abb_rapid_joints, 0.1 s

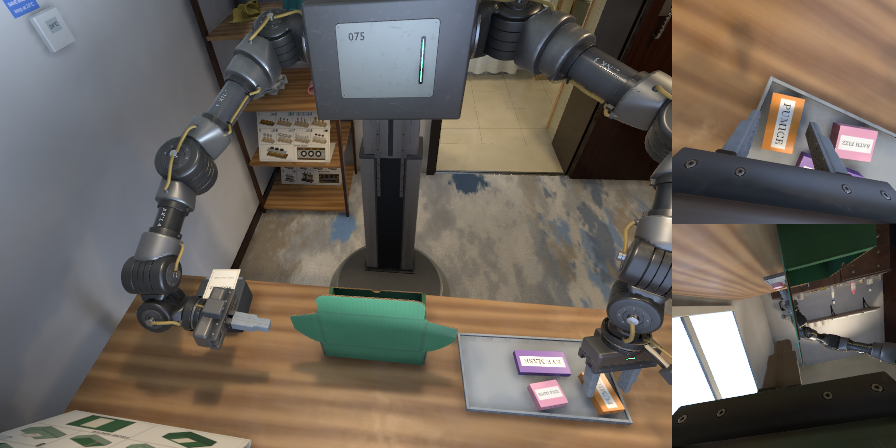R joints 68 27 -93 32 -43 79 23, 636 -206 177, -2 98 -17, -100 -2 0, 0. L joints 79 44 -115 69 -44 -8 -48, 623 456 47, 29 8 -95, 25 -97 0, 59. Torso joints 848. Base. Camera 948 57 817, -67 -18 -72, -16 98 -10
T_ROB_R: MoveAbsJ [67.7,26.7,-92.7,31.7,-43.1,79.5,23.5], vmax, fine, tool0;
T_ROB_R: g_MoveTo 0.0;
T_ROB_L: MoveAbsJ [79.4,43.8,-115.3,69.4,-43.8,-8.4,-47.7], vmax, fine, tool0;
T_ROB_L: g_MoveTo 58.6;
Set_torso [847.7];
Set_base [0.0,0.0,0.0];

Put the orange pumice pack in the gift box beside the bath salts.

T_ROB_R: MoveAbsJ [67.6,26.7,-92.7,31.6,-43.0,79.5,23.5], vmax, fine, tool0;
T_ROB_R: g_MoveTo 0.1;
T_ROB_L: MoveAbsJ [77.3,42.6,-115.4,66.7,-41.8,-8.0,-48.6], vmax, fine, tool0;
